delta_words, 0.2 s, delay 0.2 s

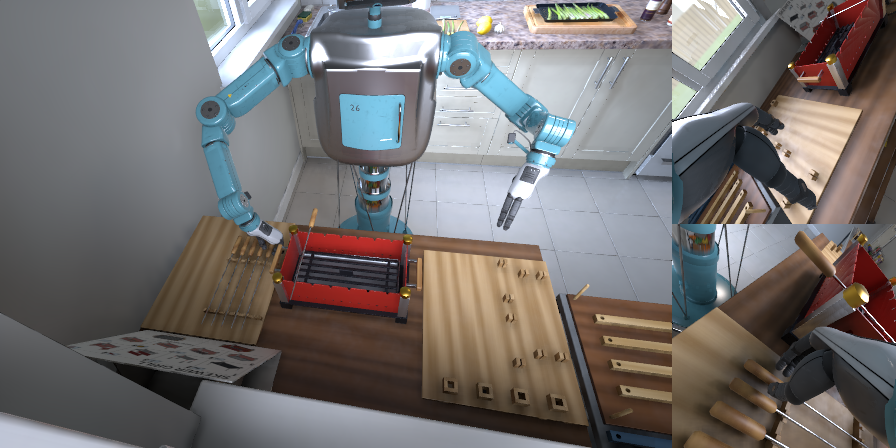R -286 875 649, -25 97 7, 94 26 -23, 21, tips 15 28 125, 21 65 125, 4 64 125. L 421 704 615, 0 100 0, 56 0 83, 96, tips 15 13 123, 21 -104 125, 4 -106 125. Base. Camera 921, -6 76 64, 100 8 0

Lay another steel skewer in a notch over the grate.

R left 3 down 15 away 1 tipaway 0 close 11t500506500i500495500m500495500 L right 0t500500500i501498499m501500499 B500500500
